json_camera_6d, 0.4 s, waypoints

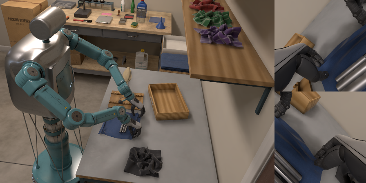R -19 272 1556, -7 80 60, 100 9 0, 0, tips 14 37 125, 22 50 125, 3 48 126. L -1 163 1705, -7 80 59, -98 -17 12, 24, tips 15 -26 124, 21 -65 125, 4 -66 125. Base. Camera 1960, 6 -80 -59
{"right": {"position": [-0.019, 0.272, 1.556], "rotation": [0.056, -0.595, 0.802, 0.996, 0.091, -0.001], "gripper": 0.000, "thumb": [0.014, 0.037, 0.125], "index": [0.022, 0.050, 0.125], "middle": [0.003, 0.048, 0.126]}, "left": {"position": [-0.001, 0.163, 1.705], "rotation": [-0.196, 0.573, -0.796, -0.978, -0.169, 0.119], "gripper": 0.024, "thumb": [0.015, -0.026, 0.124], "index": [0.021, -0.065, 0.125], "middle": [0.004, -0.066, 0.125]}, "base": [0.000, 0.000, 0.000]}

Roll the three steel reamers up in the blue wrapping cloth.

{"right": {"position": [-0.019, 0.274, 1.557], "rotation": [0.057, -0.590, 0.805, 0.996, 0.084, -0.009], "gripper": 0.000, "thumb": [0.017, 0.055, 0.118], "index": [0.020, 0.039, 0.121], "middle": [0.005, 0.041, 0.122]}, "left": {"position": [-0.007, 0.163, 1.708], "rotation": [-0.195, 0.575, -0.795, -0.978, -0.174, 0.115], "gripper": 0.011, "thumb": [0.015, -0.033, 0.124], "index": [0.021, -0.057, 0.126], "middle": [0.004, -0.058, 0.125]}, "base": [0.000, 0.000, 0.000]}
